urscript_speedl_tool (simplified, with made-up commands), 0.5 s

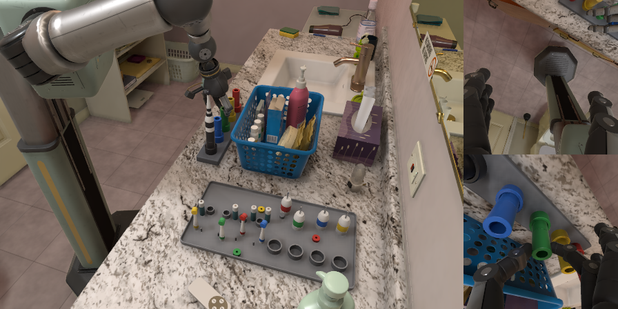R -27 567 904, 23 96 18, -52 -4 85, 19, tips 0 -18 144, 23 77 145, 0 18 146, -23 78 145. L -203 325 1110, 0 100 0, 6 0 -100, 126, tips 0 76 145, 23 -74 147, 0 -74 147, -23 -74 147. Base. Camera 670, 0 64 77, 100 0 0

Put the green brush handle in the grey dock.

right: speedl(in_tool([0.000, -0.001, 0.002, 0.00, 0.00, 0.00]), a=5)
right: rq_move(195)
right: set_thumb([0.000, -0.041, 0.010])
right: set_index([0.000, 0.008, -0.004])
right: set_middle([0.000, 0.052, 0.017])
right: set_ring([0.000, 0.009, -0.004])
left: speedl(in_tool([0.000, 0.000, 0.000, 0.00, 0.00, 0.00]), a=5)
left: rq_move(0)
left: set_thumb([0.000, 0.000, 0.000])
left: set_index([0.000, 0.000, 0.000])
left: set_middle([0.000, 0.000, 0.000])
left: set_ring([0.000, 0.000, 0.000])
set_base([0.000, 0.000, 0.000])
